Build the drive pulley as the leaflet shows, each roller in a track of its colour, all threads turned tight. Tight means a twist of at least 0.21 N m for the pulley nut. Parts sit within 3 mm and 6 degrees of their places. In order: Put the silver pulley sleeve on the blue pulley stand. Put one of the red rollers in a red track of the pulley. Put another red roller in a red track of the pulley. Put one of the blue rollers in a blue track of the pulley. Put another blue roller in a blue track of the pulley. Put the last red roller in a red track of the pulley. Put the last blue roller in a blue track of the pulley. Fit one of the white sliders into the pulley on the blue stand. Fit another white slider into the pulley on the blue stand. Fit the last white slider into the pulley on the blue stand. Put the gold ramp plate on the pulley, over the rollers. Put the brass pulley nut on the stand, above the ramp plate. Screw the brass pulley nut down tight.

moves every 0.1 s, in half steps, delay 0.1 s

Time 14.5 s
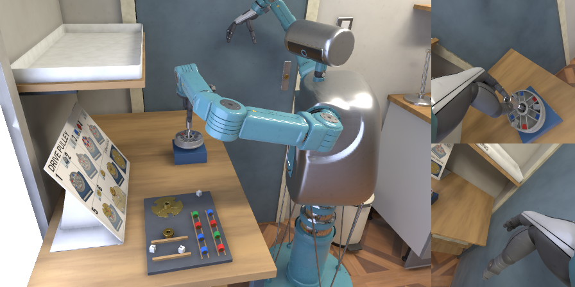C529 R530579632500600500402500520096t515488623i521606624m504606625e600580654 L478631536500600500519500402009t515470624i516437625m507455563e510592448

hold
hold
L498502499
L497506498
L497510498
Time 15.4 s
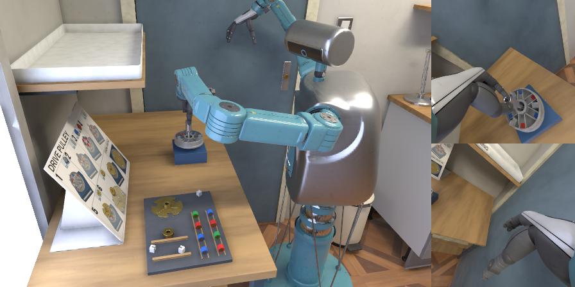C529 R530579632500600500402500520096t515488623i521606624m504606625e600580654 L478634536500600500519500402009t515470624i516437625m507455563e509593447

L500536500t502486496
L500542500
L500544500
L500540500
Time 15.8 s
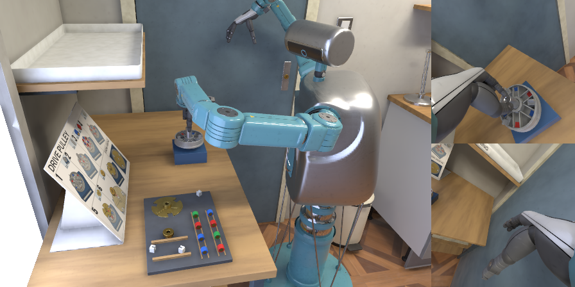C529 R530579632500600500402500520096t515488623i521606624m504606625e600580654 L477641536500600500519500402009t516470624i516437625m507455563e509597447

L500532500t501489497i501511497
L500518500t500496499i500504499
Lt500501500i500499500
Lt500501500
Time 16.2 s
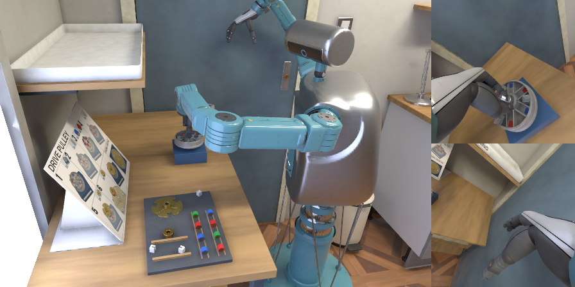C529 R530579632500600500402500520096t515488623i521606624m504606625e600580654 L477648536500600500519500402010t516470624i516436625m507455563e508600447

Lt500502500i500498500
Lt500502500i500498500
Lt500503500i500496500
hold
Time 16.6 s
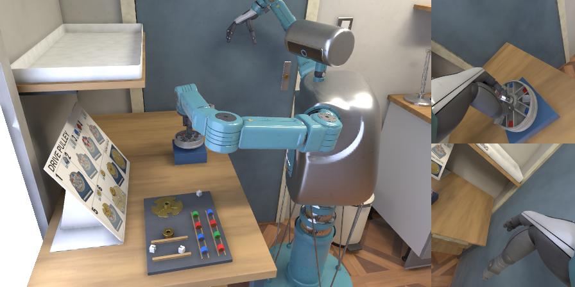C529 R530579632500600500402500520096t515488623i521606624m504606625e600580654 L477648536500600500519500402012t516472624i516435625m507455563e508600447

Lt500502500m500501503
Lm500501506
hold
Lm500500506
